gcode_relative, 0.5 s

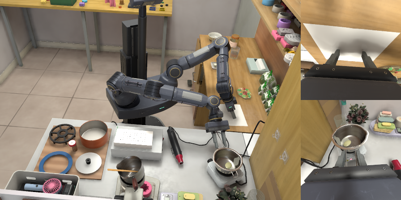R 713 108 125, 79 -21 -57, -26 -97 0, 33. L 460 416 20, 20 41 -89, -90 43 0, 70. Base. Camera 1347 -624 1165, -68 35 -65, 43 90 3

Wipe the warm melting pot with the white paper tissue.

T1 G91 G1 X0.0 Y0.0 Z0.0 A0.0 B0.0 C0.0 S20.5
T2 G91 G1 X0.0 Y0.2 Z-1.0 A0.0 B0.0 C0.0 S60.0
